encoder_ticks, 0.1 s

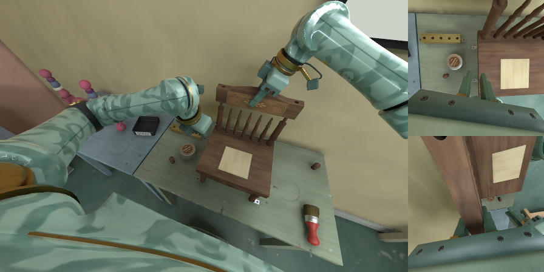R joints 92 14 -70 75 123 -106 4, 547 6 368, 3 35 -94, -100 1 -3, 26. L joints 65 43 -61 131 100 -124 -76, 424 153 270, 33 -9 -94, -24 -97 0, 19. Torso joints 340. Base. Head 21 52. Camera 135 27 649, 58 22 -79, 36 -93 0
3098,2205,1247,2898,3451,837,2092,26,2783,2538,1351,3538,3191,640,1186,19,340,0,0,2048,2286,2638

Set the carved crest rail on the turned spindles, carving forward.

3083,2205,1242,2896,3445,842,2086,0,2785,2537,1351,3536,3193,639,1187,19,339,0,0,2048,2286,2638
